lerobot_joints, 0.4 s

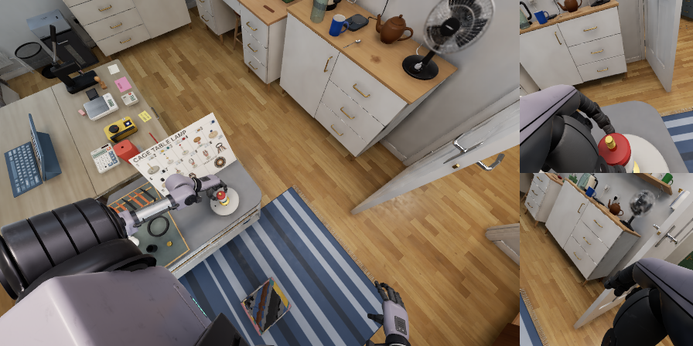R joints -20 30 97 59 -31 -36, 387 -375 157, 21 12 -97, 91 34 23, 96, tips 15 -12 123, 26 106 124, 5 106 125, -16 106 122, -40 102 103. L joints -36 29 104 43 -30 6, 263 356 133, -2 -34 -94, -100 -7 5, 24, tips 15 -18 124, 23 -70 126, 5 -44 65, -12 -42 58, -28 -39 53. Torso joints 639. Base. Head 44 67. Camera 202 40 1008, 28 27 -92, 69 -72 0
{"right_j1.pos": -19.9, "right_j2.pos": 30.4, "right_j3.pos": 97.0, "right_j4.pos": 59.2, "right_j5.pos": -30.6, "right_j6.pos": -36.0, "right_grip.pos": 100, "right_thumb_x.pos": 15.0, "right_thumb_y.pos": -12.1, "right_thumb_z.pos": 123.0, "right_index_x.pos": 25.9, "right_index_y.pos": 105.5, "right_index_z.pos": 124.4, "right_middle_x.pos": 5.0, "right_middle_y.pos": 106.4, "right_middle_z.pos": 125.3, "right_ring_x.pos": -16.1, "right_ring_y.pos": 106.3, "right_ring_z.pos": 121.7, "right_little_x.pos": -39.7, "right_little_y.pos": 102.1, "right_little_z.pos": 103.2, "left_j1.pos": -35.8, "left_j2.pos": 29.2, "left_j3.pos": 104.3, "left_j4.pos": 42.8, "left_j5.pos": -30.1, "left_j6.pos": 6.5, "left_grip.pos": 25, "left_thumb_x.pos": 15.5, "left_thumb_y.pos": -18.3, "left_thumb_z.pos": 124.4, "left_index_x.pos": 22.6, "left_index_y.pos": -70.4, "left_index_z.pos": 126.2, "left_middle_x.pos": 5.0, "left_middle_y.pos": -44.1, "left_middle_z.pos": 64.8, "left_ring_x.pos": -11.6, "left_ring_y.pos": -41.9, "left_ring_z.pos": 57.7, "left_little_x.pos": -27.6, "left_little_y.pos": -39.4, "left_little_z.pos": 52.6, "t1.pos": 638.8, "forward.pos": 0.0, "left.pos": 0.0, "turn_left.pos": 0.0, "pan.pos": 44.0, "tilt.pos": 67.1}

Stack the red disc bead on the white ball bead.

{"right_j1.pos": -19.9, "right_j2.pos": 30.4, "right_j3.pos": 97.0, "right_j4.pos": 59.3, "right_j5.pos": -30.6, "right_j6.pos": -36.0, "right_grip.pos": 100, "right_thumb_x.pos": 15.0, "right_thumb_y.pos": -12.0, "right_thumb_z.pos": 123.1, "right_index_x.pos": 25.9, "right_index_y.pos": 105.4, "right_index_z.pos": 124.4, "right_middle_x.pos": 5.0, "right_middle_y.pos": 106.3, "right_middle_z.pos": 125.3, "right_ring_x.pos": -16.1, "right_ring_y.pos": 106.2, "right_ring_z.pos": 121.8, "right_little_x.pos": -39.7, "right_little_y.pos": 102.0, "right_little_z.pos": 103.2, "left_j1.pos": -34.9, "left_j2.pos": 28.4, "left_j3.pos": 102.3, "left_j4.pos": 44.2, "left_j5.pos": -29.7, "left_j6.pos": 4.1, "left_grip.pos": 10, "left_thumb_x.pos": 16.6, "left_thumb_y.pos": -25.5, "left_thumb_z.pos": 123.4, "left_index_x.pos": 21.5, "left_index_y.pos": -62.7, "left_index_z.pos": 124.7, "left_middle_x.pos": 5.0, "left_middle_y.pos": -44.0, "left_middle_z.pos": 64.9, "left_ring_x.pos": -11.8, "left_ring_y.pos": -41.8, "left_ring_z.pos": 57.8, "left_little_x.pos": -27.8, "left_little_y.pos": -39.3, "left_little_z.pos": 52.7, "t1.pos": 638.8, "forward.pos": 0.2, "left.pos": 0.0, "turn_left.pos": 0.0, "pan.pos": 44.0, "tilt.pos": 67.1}
